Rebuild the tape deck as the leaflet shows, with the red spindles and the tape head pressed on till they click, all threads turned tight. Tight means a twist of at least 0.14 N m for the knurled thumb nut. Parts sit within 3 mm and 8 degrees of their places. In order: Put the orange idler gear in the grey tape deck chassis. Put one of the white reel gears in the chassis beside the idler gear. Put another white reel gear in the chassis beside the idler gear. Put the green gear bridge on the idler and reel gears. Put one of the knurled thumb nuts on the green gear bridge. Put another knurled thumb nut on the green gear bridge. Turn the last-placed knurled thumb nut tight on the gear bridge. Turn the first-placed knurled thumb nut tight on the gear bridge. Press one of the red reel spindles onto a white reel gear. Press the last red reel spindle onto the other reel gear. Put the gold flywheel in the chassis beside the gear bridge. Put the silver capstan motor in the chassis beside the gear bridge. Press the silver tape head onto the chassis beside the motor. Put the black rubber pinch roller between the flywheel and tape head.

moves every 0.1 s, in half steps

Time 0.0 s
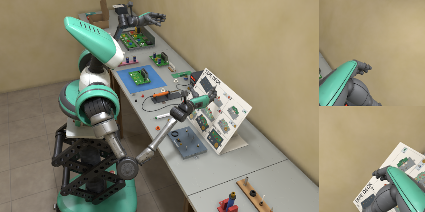C537 R560699556513494599599500487096t515488623i521606624m504606625r487607622l472604602e472749470 L509651659596517477476507403096t515512623i521394624m504394625r487393622l472396602e428712689

hold
R498498500
R496494502504498504500
R491488509511494507500e504494496
R485478515517488511500e507488489
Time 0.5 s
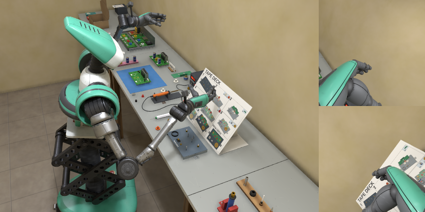C537 R559697557511490599599504490096t515488623i521606624m504606625r487607622l472604602e472749470 L509651659596517477476507403096t515512623i521394624m504394625r487393622l472396602e428712689

R478470518524484516500e509482487
R472462521530480523500e511480487
R468456523537478529500e513476483
R464454523541472536500e514472481
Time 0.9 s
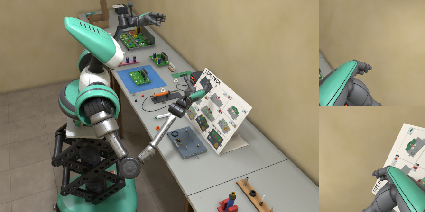C537 R553688561500468595597522507096t515488623i521606624m504606625r487607622l472604602e475745467 L509651659596517477476507403096t515512623i521394624m504394625r487393622l472396602e428712689

R464452521544468544500e514466477
R464452519547466554500e516460474
R465454515550464564500e514458473
R469458511551462572500e512456473
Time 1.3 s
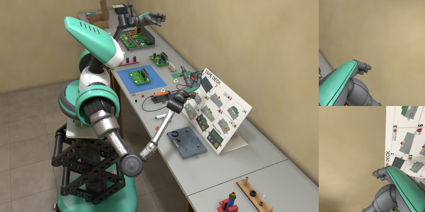C537 R545677564498437578576549542096t515488623i521606624m504606625r487607622l472604602e478737462 L509651659596517477476506403096t515512623i521394624m504394625r487393622l472396602e428712690

R476462506551462582500e509450471
R486470501552462590500e505448471
R494480497553464598500e501446470
R503490492554466606500e497446470
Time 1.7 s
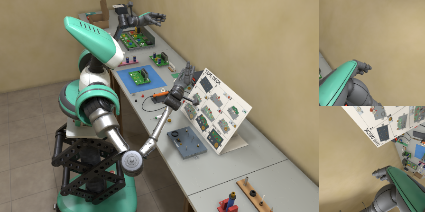C537 R544671564529420553522559577096t515488623i521606624m504606625r487607622l472604602e479727456 L509651659596517477476507403096t515512623i521394624m504394625r487393622l472396602e428712689

R511504485556470611500
R520514478557474617500
R524528472559478621500
R527538465561484623500
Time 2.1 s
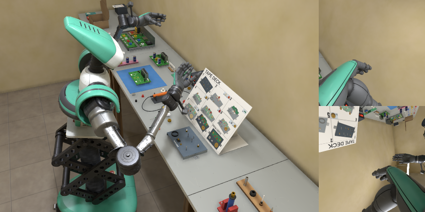C537 R549675559574443536474526593096t515488623i521606624m504606625r487607622l472604602e476715449 L509651659596517477476506403096t515512623i521394624m504394625r487393622l472396602e428712689

R527548459565492625500e473446470
R524554452569500624500e467446471
R519560444573508622500e461452473
R513562439577514618500e458458476
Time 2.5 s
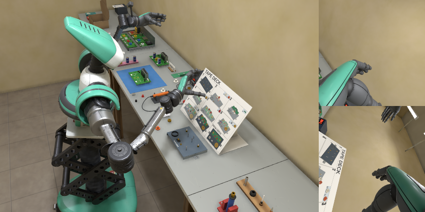C537 R556690547595517525487448585096t515488623i521606624m504606625r487607622l472604602e470705444 L509651659596517477476506403096t515512623i521394624m504394625r487393622l472396602e428712689

R508564435578520612500e456462478
R502564434580526605500e454468480
R496560432579534599500
R490560433579538593500
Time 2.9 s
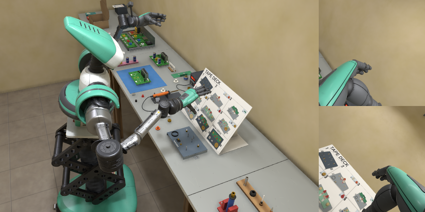C537 R555703536573560531543423548096t515488623i521606624m504606625r487607622l472604602e460698440 L509651659596517477476506403096t515512623i521394624m504394625r487393622l472396602e428712689

R486554437576540584500
R483552439571544576500e457488490 Le500498500
R479548446566544568500e459496490
R478542452562542561500e463500493
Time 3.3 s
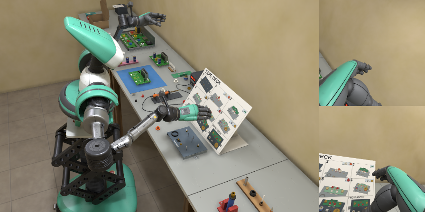C537 R551716523545573552588455487096t515488623i521606624m504606625r487607622l472604602e451695437 L509651659596517477476506403096t515512623i521394624m504394625r487393622l472396602e428712689

R476540456555540555500
R477534462548538548500
R479528470542534540500
R482524476533528531500
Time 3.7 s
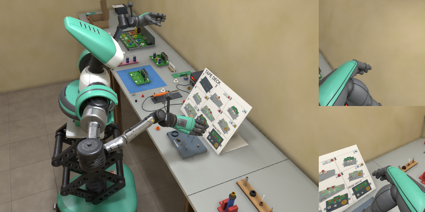C537 R546722516537567565590491457096t515488623i521606624m504606625r487607622l472604602e444694436 L509651659596517477476507403096t515512623i521394624m504394625r487393622l472396602e428712690

R484518481524522524500e484502499
R489514487518516519500e490506499
R493506493511508511500
hold
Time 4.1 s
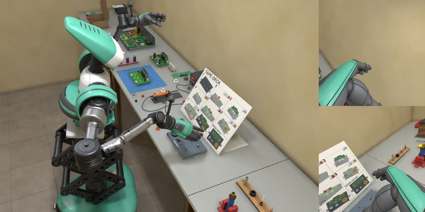C537 R544725513537562570584510447096t515488623i521606624m504606625r487607622l472604602e442694436 L509651659596517477476507403096t515512623i521394624m504394625r487393622l472396602e428712690

hold
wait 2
R500500500i499500500m500495500r500499500
Ri497500500m500471496r500482501l500494503
Ri496500500m501446477r501452490l503467506
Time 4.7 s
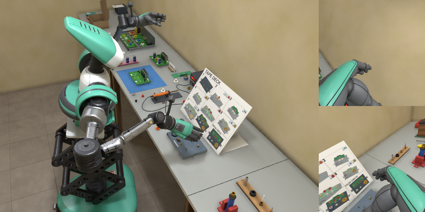C537 R544725513536562569584510447096t515488623i520606624m504597625r487602622l472603603e442694436 L509651659596517477476506403096t515512623i521394624m504394625r487393622l472396602e428712690

Ri495500500m502447460r502437461l507440489
Rm502468455r502455449l507443460
Rl502469455
Rm500499489r501498480l501494469
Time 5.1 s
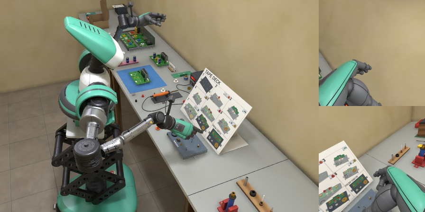C537 R544725513536562569584510447072t515488623i515605624m506544578r490540574l478537572e442694436 L509651659596517477476507403096t515512623i521394624m504394625r487393622l472396602e428712690

Rm500499496l501501491
Rr500500495l501501496
Rr500500498l501500498
Rl500500498
Rl500500499
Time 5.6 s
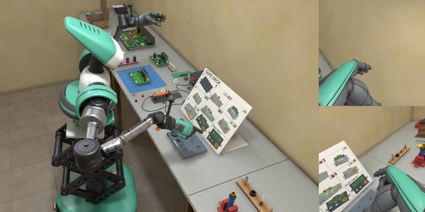C537 R544725513536562569584510447072t515488623i515605624m506543574r490540566l479539560e442694436 L509651659596517477476507403096t515512623i521394624m504394625r487393622l472396602e428712690

R503500508498498496500t500504501i500490502 L500504504
R512502525493492489500t500510502i500484502 L499518516498502504500
R522502544488486481500t500511501i500484501 L501538530497506510500
R529502554486480475500t500513500i500489500 L498556542493508517500
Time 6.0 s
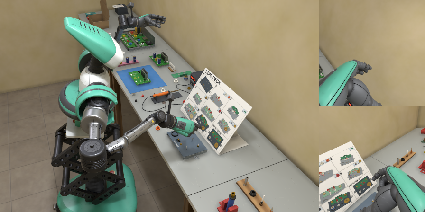C537 R547725519537563568588499453053t515498625i515589626m506543574r490540566l479539560e446695437 L509656663594521474473504404096t515512623i521394624m504394625r487393622l472396602e428718688

R529500554483478471500t500510500i500489500 L492572547492508523500
R527500550481478472500t500511500i500488500 L480582542490510527500
R524498548481478472500t500512500i500489500 L471586535489514531500
R522498544481478472500t500511500i500488500 L468586529487514533500
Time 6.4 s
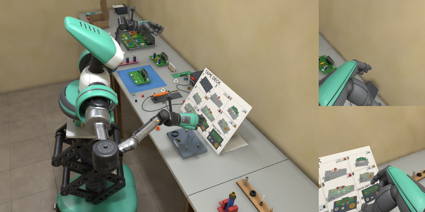C537 R552725528539564566592479467035t515510625i515577626m506543574r490540566l479539560e457698438 L505672670588534466466493406096t515512623i521394624m504394625r487393622l472396602e428733682

R518498545479478472500t500510500i500495500 L468584525487514533500e466534483
R512500545480478474500t500509500i500494500 L466582523487514533500e439518493
R506500546480478476500t500505500i500499500 L464580523489514531500e424508499
R498502544478478476500t500502499i500492499r500500499l500500499 L464582523489516531500e419502497
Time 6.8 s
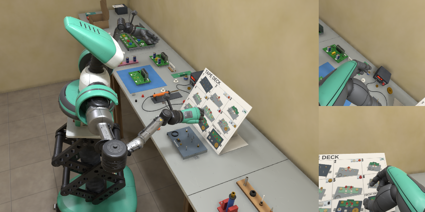C537 R555726539541566563589456488020t515521625i515570626m506543574r490540566l479539560e464700441 L496691675573550452460474412096t515512623i521394624m504394625r487393622l472396602e418739679

R492502541478476476500i500498500l501500500 L464584521487516531500e419500495
R483502538478476476500t500501500 L462586521487514531500e421496491
R479506534476476478500t500506500i500496499m500500499l500500499 L462588519487514531500e430498486
R475506532476476480500t500502501i500501500m500501500l499500500 L462586519488512527500e440500481
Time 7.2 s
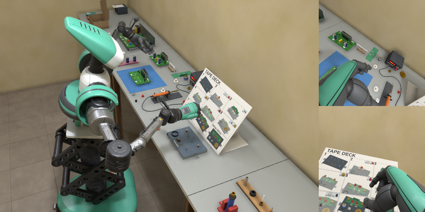C537 R551727546542570558580442512015t515524624i515565625m506543573r490540566l479539559e467702442 L488709679555558440458457420096t515512623i521394624m504394625r487393622l472396602e402739677

R472508529476474482500t500502500i500498500l499500500 L464580519490510523500e452506478
R470510527474474484500i500503500r500500501l500500501 L469568515493508517500e458504482
R470508523474474484500t500501500m500500501 L479546510495506512500e465496489
R468510521475472486500l501500500 L490524505e480494496
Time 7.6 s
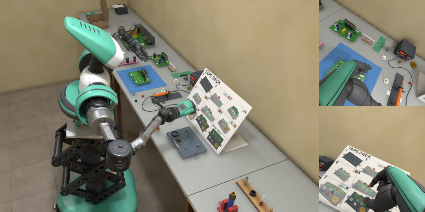C537 R545729551540575553569437537016t515525624i516568625m506544574r490540566l478539560e468702443 L482722681545560434459449425096t515512623i521394624m504394625r487393622l472396602e393740673

R466510519475472488500
R464512519473472490500
R463512517473470490500
R463512517473468492500
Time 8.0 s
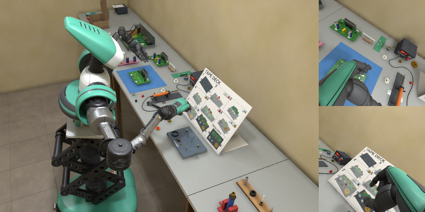C537 R538732555536581546554442561016t515525624i516568625m506544575r490540566l479539560e469700443 L482722681545561434459449425096t515512623i521394624m504394625r487393622l472396602e392739673

R461514516473468494500
R459514518474468498500
R457514518474468500500
R455512518476468500500e519480510
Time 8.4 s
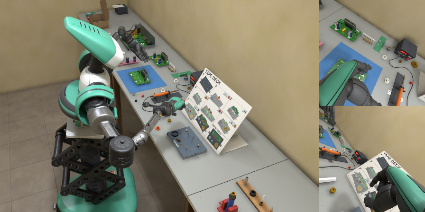C537 R530735558530588538540452579016t515525624i516568625m506544575r490540566l479539560e471698444 L482722681545561434459449424096t515512623i521394624m504394625r487393622l472396602e392739673

R455512516476466502500
R455514516476466504500
R453520516476466506500
R453522516478466506500
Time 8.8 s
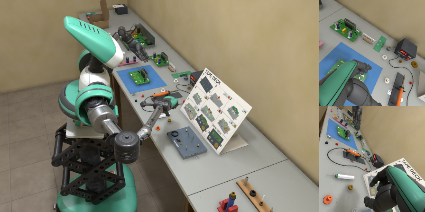C537 R519739561519594527518469594016t515525624i516568625m506544575r490540566l479539560e476694447 L482722681545561435459449424096t515512623i521394624m504394625r487393622l472396602e392739673

R455524516479466508500
R457530514481466510500
R461536512481466510500
R465544509481466510500
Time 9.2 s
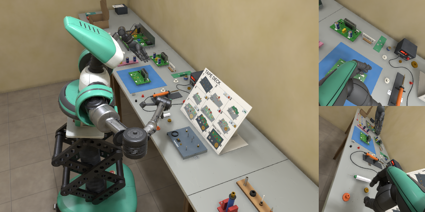C537 R511746563507598517496484599016t515525624i516568625m506544575r490540566l479539560e483694452 L482722681545561435459449424096t515512623i521394624m504394625r487393622l472396602e392739673

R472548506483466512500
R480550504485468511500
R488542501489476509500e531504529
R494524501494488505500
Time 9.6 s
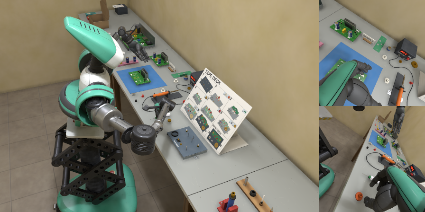C537 R507755564498600507477492597016t515525624i516568625m506544575r490540566l479539560e490695458 L483722681545561435459449424096t515512623i521394624m504394625r487393622l472396602e392739673

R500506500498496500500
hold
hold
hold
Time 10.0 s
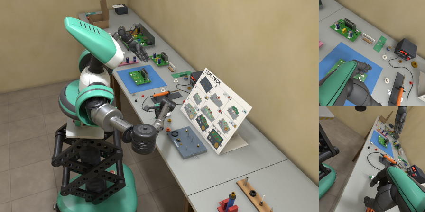C537 R507755564498600507476493597016t515525624i516568625m506544575r490540566l479539560e491695459 L482722681545561435459449424096t515512623i521394624m504394625r487393622l472396602e392739673

hold
R502492500500484500500
R506486499498468498500
R512486499498460498500
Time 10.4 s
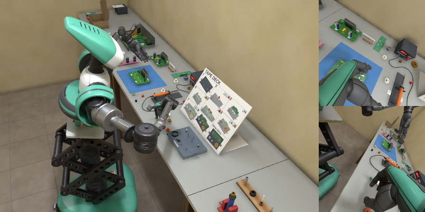C537 R507754563498600506463494593016t515525624i516568625m506544575r490540566l479539560e493695461 L482722681545561435459449424096t515512623i521394624m504394625r487393622l472396602e392739673

R514492499498460500500
R516494499500460500500
R514498499500460500500
R514498499500460500500e525500538
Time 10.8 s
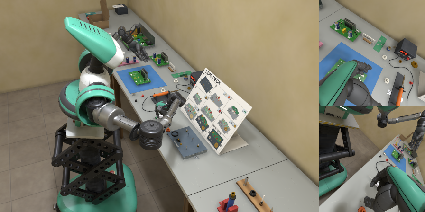C537 R510753563497600505441494580016t515525624i516568625m506544575r490540566l479539560e498697467 L483722681545561435459449424096t515512623i521394624m504394625r487393622l472396602e392739673

R514500499498458500500
R514500501498458498500
R512502501500460500500
R512498499500460500500
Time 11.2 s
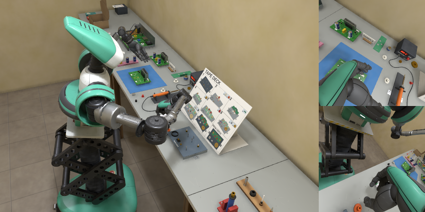C537 R513753563496600503418495557016t515525624i516568625m506544575r490540566l479539560e503698475 L483722681545561435459449424096t515512623i521394624m504394625r487393622l472396602e392739673

R514498499500460500500
R512500499498460500500e520496542
R512500499498460500500e520494546
R512500499498460500500e516496543
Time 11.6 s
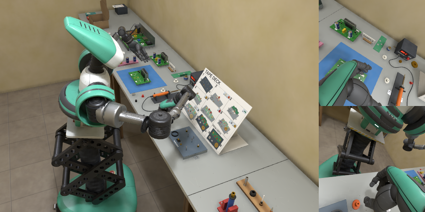C537 R515753563495600501406495535016t515525624i516568625m506544575r490540566l479539560e507698483 L482722681545561435459449424096t515512623i521394624m504394625r487393622l472396602e392739673

R514498499500460500500e514500541
R514500499500458500500e514500543
R512502499500458500500e512500541
R512504501500460500500e510500541
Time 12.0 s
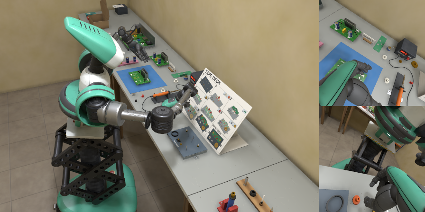C537 R518753562495600500400495502016t515525624i516568625m506544575r490540566l479539560e509698492 L483722681545561434459449424096t515512623i521394624m504394625r487393622l472396602e392739673

R512506501500460502500e508500541
R510510499500460502500
R508512499500460502500
R504516500498460500500e505498536
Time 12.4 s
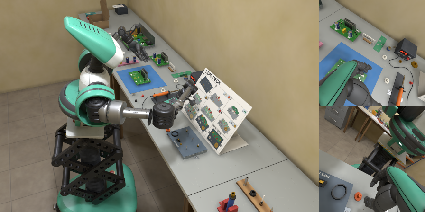C537 R520755562493600499404493474016t515525624i516568625m506544575r490540566l479539560e511698500 L483722681545561435459449424096t515512623i521394624m504394625r487393622l472396602e392739673

R502518500498462500500e503486532
R502512500500474500500e502484522
hold
hold
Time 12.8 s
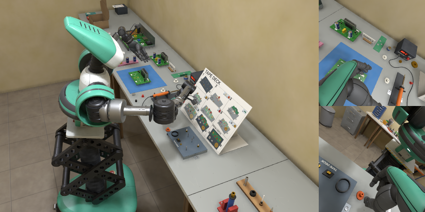C537 R521758562494600497409493460016t515525624i516568625m506544575r490540566l479539560e511696504 L482722681545561434459449424096t515512623i521394624m504394625r487393622l472396602e392739673

hold
R498518498
R498536496
R498548496
